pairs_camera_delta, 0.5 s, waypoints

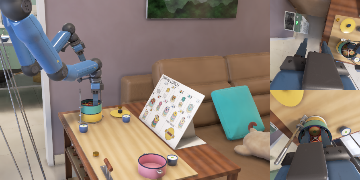R -227 71 1777, -3 95 31, 14 31 -94, 40. L -324 -184 1939, 28 77 58, 41 45 -79, 51. Base. Camera 1539, 3 -95 -31

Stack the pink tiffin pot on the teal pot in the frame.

R: position x=+0 y=+0 z=+0 rotation rx=+0.0 ry=-0.4 rz=-0.2 grip=+15 | L: position x=+0 y=+0 z=+0 | base forward=+0 left=+0 turn_left=+0.0
